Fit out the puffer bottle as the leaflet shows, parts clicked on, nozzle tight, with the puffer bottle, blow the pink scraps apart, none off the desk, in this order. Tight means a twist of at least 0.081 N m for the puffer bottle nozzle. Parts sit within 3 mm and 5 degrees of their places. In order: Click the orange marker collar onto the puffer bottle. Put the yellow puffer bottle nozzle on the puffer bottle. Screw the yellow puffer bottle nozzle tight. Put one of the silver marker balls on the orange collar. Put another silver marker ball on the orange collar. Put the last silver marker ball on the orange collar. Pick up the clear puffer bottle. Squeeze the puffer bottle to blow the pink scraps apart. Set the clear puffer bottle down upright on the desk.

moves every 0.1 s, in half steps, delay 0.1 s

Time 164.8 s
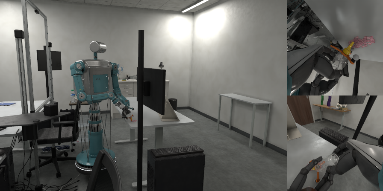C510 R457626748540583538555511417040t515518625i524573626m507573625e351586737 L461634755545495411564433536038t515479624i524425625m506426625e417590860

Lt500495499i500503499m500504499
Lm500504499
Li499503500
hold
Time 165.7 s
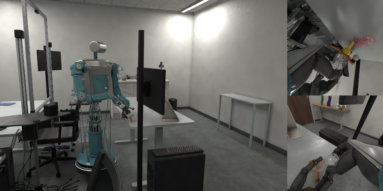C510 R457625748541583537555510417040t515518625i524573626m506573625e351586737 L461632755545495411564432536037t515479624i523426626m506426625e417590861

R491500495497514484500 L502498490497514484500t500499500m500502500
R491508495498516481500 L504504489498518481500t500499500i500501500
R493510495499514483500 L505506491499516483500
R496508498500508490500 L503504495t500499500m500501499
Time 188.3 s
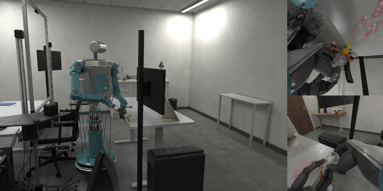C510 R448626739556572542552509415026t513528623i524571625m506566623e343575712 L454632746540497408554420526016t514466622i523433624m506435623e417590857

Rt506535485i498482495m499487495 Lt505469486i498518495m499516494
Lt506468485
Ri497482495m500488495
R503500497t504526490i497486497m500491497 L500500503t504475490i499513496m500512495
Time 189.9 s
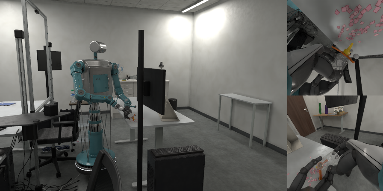C510 R461627742557570543553509416037t513522623i525576625m506571624e353576717 L466632750540497408552418525041t516479624i524422625m507425625e425589858

hold
Ri500499500
Ri500499500m500499500
hold
Rt500502500i500498500
Rt501512498i500494500m500495499 Lt500488498i499506499m500505499
Rt502525493i499487498m500488496 Lt501474493i499513498m500512497
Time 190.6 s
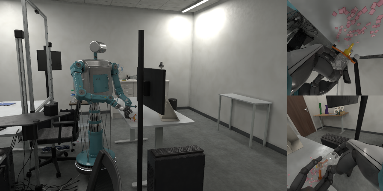C510 R461627743557570543553509416037t514522624i524576625m506571625e354576718 L467632750540497408551418525039t515479624i524423625m506426625e425589858

Rt504537485i498481495m499482493 Lt503463486i498520496m499518494
Ri498481495m499484493 Lt503466486i498519496m499516494
Rt504530487i498481495m499485494 Lt504469486i498521494m499518493
Rt505530488
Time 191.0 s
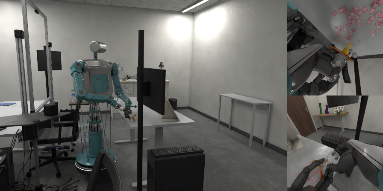C510 R461627743557570544553509416021t512531622i524570624m505564622e354576718 L467632750540497408551418526019t514466622i523431625m506433624e425589857

Rt506531486i497482495m500487495 Lt505470486i499519494m500518493
Rt506532485 Lt505469485
hold
hold
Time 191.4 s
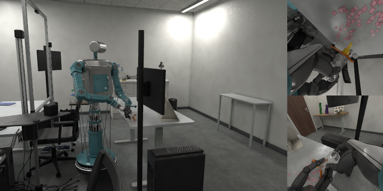C510 R461627743557570544553509416021t512531622i524570624m505564623e354576718 L467632750540497409551418526017t514466622i524433624m507435624e425589857

Rt503517495i499491499m500493498 Lt504474489i498513496m498512495
Rt501500500i500499500m500499500 Lt503481494i498509498m499509497
Rt500499500i500501500m500501500 Lt503486496i498507499m499507498
Rt500501499m500500499 Lt503489497i499506498m500505498
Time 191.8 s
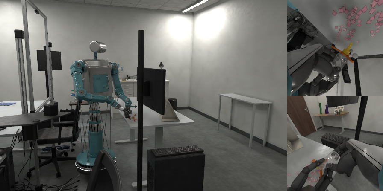C510 R461627743557570543553509416028t512526623i525571625m505566624e354576718 L467632750540497409552418525019t514467623i524432625m507435624e425589858

Rt500502499i500501499m500500499 Lt502491497i499506498
Rt500502499i500501499m500500499 Lt502491497m500504498
Rt501493500i499508500m500508500 Lt501491498i499506499m500504499
Rt502489501i499511501m501512501 Lt501491498i500505499m500503499
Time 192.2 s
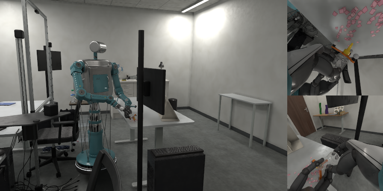C510 R461627743557570543553509416034t512523623i525575624m505570624e354576718 L467632750540497408551418525024t515471624i523431625m507433625e425589858

Rt503489501i499511501m501512501
Rt502495501i500503500m501505501 Li500504499
Rt501500501i500497500m500500501 Lt502490498
Ri500494500 Li499505499
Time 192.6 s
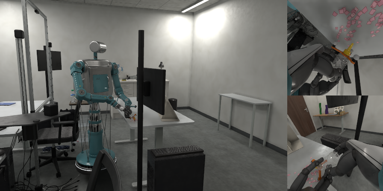C510 R461627743557570543553509416056t515513624i524585625m506581625e354576718 L467632750540497408551418525027t515473624i524429625m507432625e425589858

Rt500501500i500495500 Lm499504499
Rm500499500
R501498502498498501500 Li499505499
R504498502497496505500 Lt501490498m500504499
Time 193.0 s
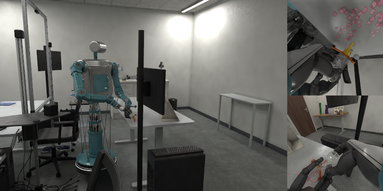C510 R461627743557570543553509416051t515514625i524580625m506580625e354576718 L467632750540497408551418525028t515474625i524429625m506432625e425589858

R507496505496494508500e520484486
R507496505496492508500
R505496503498494507500
hold
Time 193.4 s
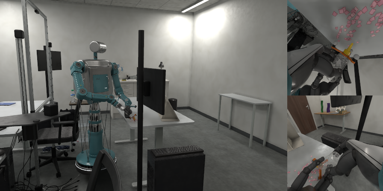C510 R462626743551574544556510418051t515514625i524580625m506580625e358573715 L467632750540497408551418525029t515474625i523429625m506432625e425589858

R501500502
hold
hold
R503500500503494503500t500503500i500497500m500497500
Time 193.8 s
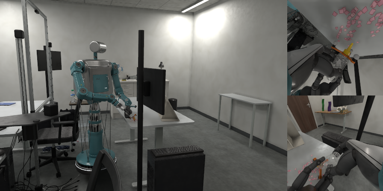C510 R462626744550574544557510418051t515514625i524580625m506580625e358573715 L467632750540497408551418525029t515474625i523429625m506432625e425589858

R506498501506490508500t500505500i500495500m500495500
Ri500495500m500495500 Lt500489497
Rt501500500i500499500m500499500
Rt501503500i500499500m500499500
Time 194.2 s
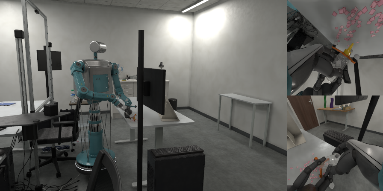C510 R463626744546575548560514421043t515518625i524576625m506576626e360571713 L467632750540497408551418525028t515473624i523429625m506432625e425589858

Rt501505499i500499500m500498499
Rt500507499i500496500m500496499
Rm500495499
Ri500496499
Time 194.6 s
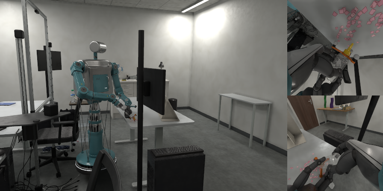C510 R463626744546575548560514421038t516522624i524574626m506574625e360571713 L467632750540497408551418525028t515473624i523429625m506432625e425589858

Rt500504499i499496499m500496499
hold
R497500503500502500500t500503500i500498500m500497500 L498500501500504500500t500495499i500503499m500502499
R489500509500510500500 L494500505499510498500t501500500i500500501m500501500
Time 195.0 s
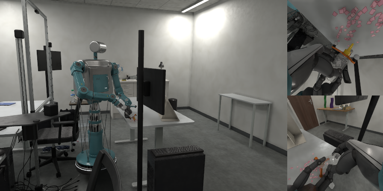C510 R463626744546575548559514421036t515522624i524573625m506573625e360571714 L467632750539497408552418525029t515474624i523429625m506431625e425589858

R480502516500518500500t500502500m500498500 L489502512499518498500t500501500i500499500m500499500
R475502523500524500500t500501500i500499500 L484502518500524500500i500499500m500499500
R473500527500528500500m500499500 L482500520500528500500t500499499i500499499m500499499
R473500530499530498500t500501500e485528538 L484500521499530498500t500499499i500499499m500499499
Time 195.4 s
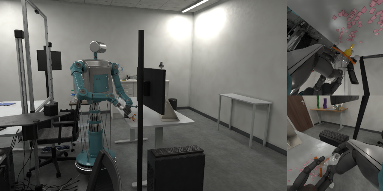C510 R458626748553575540546514412037t515521624i524573625m506573625e356577719 L463633753524496403555418517037t515479625i524425626m506428626e429587861

R473500530499530498500t500501500 L484500521499530498500i499499500m500499500
R473500530499530498500t501500500i499500500 L484500521499530498500
R474500532499530498500 L485500520499530498500t499498500
R477500532500530500500 L488500520500530500500
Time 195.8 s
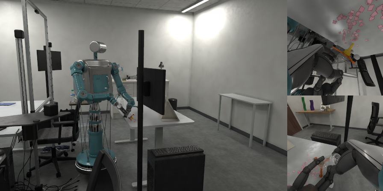C510 R453626753561574527527513404039t516520625i523574625m506574626e354582729 L459632758503495400556418506040t515480624i523423626m506426626e434586862

R482500528500526500500t500501500i500499500 L488500517498526501500t499497500
R487500521499520498500 L490500513498520501500
R490500513499514498500 L494500508500512500500i500501499
Lm500501499
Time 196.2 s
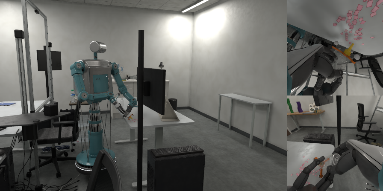C510 R450626757565574517512513402040t516519625i523574625m506574626e354585737 L457632761488494401557418498039t515479625i523423625m506426626e437584862

L500500500t499497499
Li501502500
R501500502 Li501500500
Rt500505499i500498500m500498499 Lt501493499i500502500m500503499
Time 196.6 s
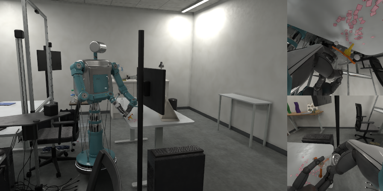C510 R450626758565574517511513401040t515519625i523574625m506574626e354585737 L457632761488495401557418497039t515479624i524423625m506426625e437584862

Rt501518496i500493499m500492498 Lt502481496i499508499m500509498
Rt503531490i499485496m500486495 Lt503468489i499516497m499515495
Rt504538485i498480495m499481493 Lt504464485i498519495m499518493
Rt504532487i498482495m499482493 Lt503470487m499515494
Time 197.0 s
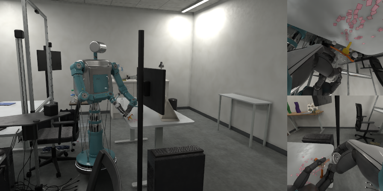C510 R450626758565574517511513401025t515530622i524569625m506570625e354585737 L457632761488495401557418497021t515467622i523430624m506432623e437584862

Rt504532487i498480494m499479492 Lt504470487i498518495m500517494
Lm500517494
Rt505532486 Lt504469487i499518496m499517494
Ri497483494 Lt504469486m499517493
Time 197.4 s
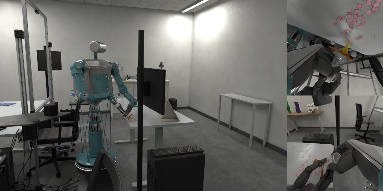C510 R450626758565574517511513401023t515530623i525567625m505568624e354585737 L457632761488495401557418497017t515466622i522433624m506435624e437584862

hold
hold
R499500496t503517495i498491498m500490497 L499502498t502483494i499508498m499509497
R498500494501500502500t501500500i500500501m500499500e502496490 L497502497t500499500i499500500m499500500
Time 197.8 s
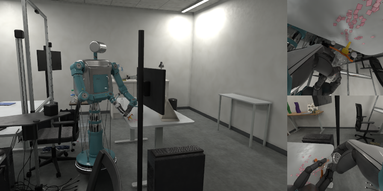C510 R450626758565574517511513401024t515529623i525567625m505568625e354585737 L457632761488495401557418497018t515467623i523433624m507435624e437584862

R496500493t500499500i500501500m500501500 L498500494500502500500t500501500i500499500m499499500
R496498493t500500499i500501499m500501499 L496498493i500499500m500499500
R496500493500500503500t500502499i500500499m500500499 L495498488t500496498i500501499m500500499
R496500493t500502499i500500499m500500499 L495498488498500501500t500496498i500501499m500500499
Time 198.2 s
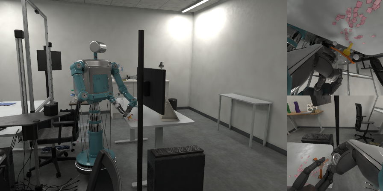C510 R449626756564575517511513401034t515523623i525572625m505573625e354585735 L456633759487495401557418497032t515475624i523427625m507430625e437584860

R497500490t500501499i499501499m500500499 L495500488t500502499i500497500m500497499
R497500490t500502499m500500499 L495500488t500503500i500496501m500497500
R498500491 L497500490t501503501i501496501
R498500494501498502500t501501501i499500501m501499500 L496500493501500502500t500500501i501499500
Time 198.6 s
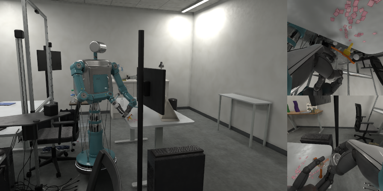C510 R448626754564575517511513401037t515522623i525574624m505575625e353584734 L455633757487494401558418497041t515480624i523422626m507425625e437585859

R498500494i499499501 L498500494t500496500i500502500m500502500
L499500496
R499500498t500502500 Li500502500
hold
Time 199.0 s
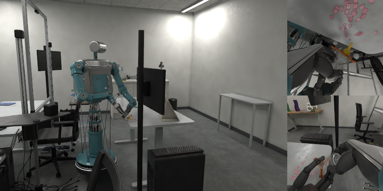C510 R448626753563576518512513402039t515521624i524574625m506575625e352584733 L455633756487495401558419497040t515479624i524423626m507426625e437585858

hold
Rt500511498i499494499m500494499 Lt500488497i500506499m500506498
Rt501525493i499487497m500488497 Lt501474493i499513498m499512496
R500500500t503537486i498481495m500482494 Lt503463485i498520495m499518493
Rt504533486i498482495m500483494 L500500500t504467486i498518495m499517494
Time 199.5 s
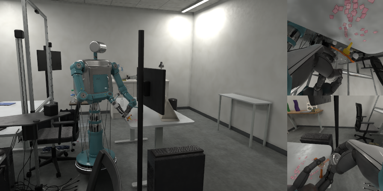C510 R448626753563576518512513402027t515529623i524570625m506571624e352584733 L455632756487495401558419497026t514470623i524427625m506431624e437585858

Rt504531487i497480494m500480493 Lt505469487i498519495m499518494
Rt505531487m499479492
Lt505469486i498518495m500518493
Rt506532486 Lm500517493
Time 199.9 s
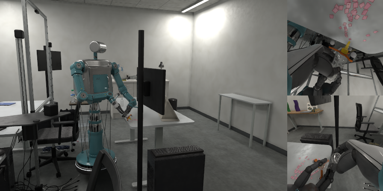C510 R448626753563576518512513402022t513531623i523566624m507570624e352584733 L455633756487495401558419496020t514467623i523431624m506434624e437585858

hold
R500500500t505525491i499488497m499485495 Lt504476490i499513497m499513495
R504500505500502500500t502509498i500496499m500495499 L508500506t501491497i500504499m500504498
R512500511t500499500i500501500m500501500 L513500513t500501500i500499500m500499500
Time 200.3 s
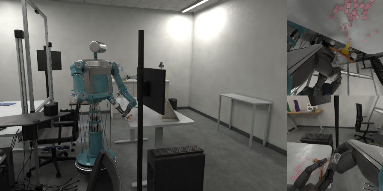C510 R448626753563576517512513402023t513530623i524566625m507570625e353584734 L455633756487495401558419496020t514468623i523431624m507434624e438585858

R519500520 L521500519499500498500m500499500
R526500525499500498500t500500499i499500499m500500499 L527498524t501499500i499500500m500500499
R530500530t500502499i499500499m500500499e532496526 L530498527497502500500t501497499i499500500m500500499
R531500531500502497500t500501499i499501499m500501499e534496526 L531498529497502497500t501501499i500498500m500499500
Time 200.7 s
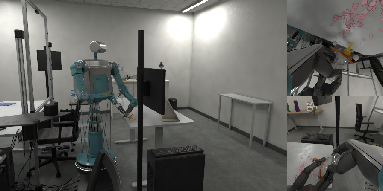C510 R453626757564575516511512401034t513524624i524571625m507574625e358584738 L459632761487495401558418497033t513475624i523426625m507428625e439584860

R531500531t500502499i499500500 L531498529t501503500i500497500m500499500
R531500531499500498500t500503499 L531498529t502503500i500497500m499499500
R530500530499500498500t502500501i500502501m499500500e536488522 L530498527499500498500t502502500i501498500
R527500527t502501501i500500501m500498500e539482512 L529500526499502498500t501500500m499500500
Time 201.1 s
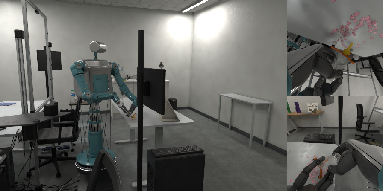C510 R459626764565574516510512401037t513523623i524573625m507576625e365583744 L466632767486494401557418497041t515479624i523422625m507425625e442582862

R521500519m500498500e534484506 L522500518t500496500i500502500m500502500
R514500514499500498500e524488504 L516500513
Rt500502500m500499500e511494501
hold
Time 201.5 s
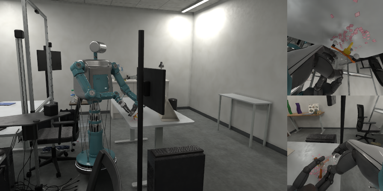C510 R463626767566574515510511401039t515522624i524574626m506576625e370580745 L470632770485494401556417497039t516478624i524422625m506425625e444581862

L500500500
R500500500
Rt499502500
Rt499511498i500495499m500494499 Lt501489498i500506500m500506499
Rt501524493i499488497m500488497 Lt502475493i499513498m499513496
Rt503536486i498481495m499482494 Lt504464486i498520496m499519493
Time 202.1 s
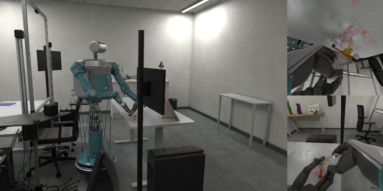C510 R463626767566574515510511401034t514525624i524573625m506575625e370580745 L470632770485494401556417497034t515475624i524424625m506427625e444581862

Rt503533486i498482495m499482494 Lt504467486i498518495m499517493
Rt504532486i498481494m499481493 Lt505470486i498520495m500519493
Ri498482494m500481493
Rm500481493 Lt505470486
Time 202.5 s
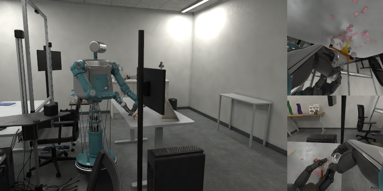C510 R464626768566574515510511401021t512532622i524566624m506570624e370580745 L470632770485494401556417497020t515466622i523430624m506432624e444581862

Rt506532486 Li499517495
Rt506532485i497485495
Rt505525490i498489496m498486495 Lt504476490i499513497m499513495
R499500496t501509498i499496499m499495499 L503500500t501492497i499504499m499505498
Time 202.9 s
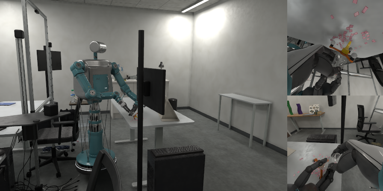C510 R464626768566574515510511401021t512532622i524565624m508570624e370580745 L470632770485494401556417497020t515467623i524431625m507433624e444581862

R502500493t500499500i501500500m501500500e510492490 L504500499t500501500i499500500m500499500
R504498492t500499500i500501500m501501500e514488486 L506500495497498500500i499499500
R505498491500500503500t500501499m501500499e513490487 L505500491t501499500i499500500m500499500
R508500491498500504500t500502499i499500500m500500499e511492491 L505498488497500503500t501498499i500500499m500500499
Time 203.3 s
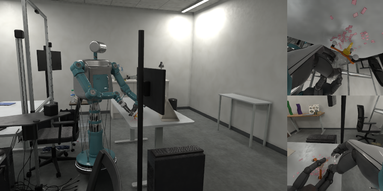C510 R464625766566574515510511401032t512526624i525569625m508574626e372578743 L471632770486493401556417498031t514473624i523427625m507429625e444581861

R508500491t500501499i499501500m500501499 L508498488t501501499i500498499m500498499
R508498491498498501500t500502499i499501499m500500499 L508498488497498503500t501504500i500498500
R507498489497498503500t500503499 L505500488t501505500i500499500m499499500
R507498489t500504499i500498499 L507500489t501501500i500499500
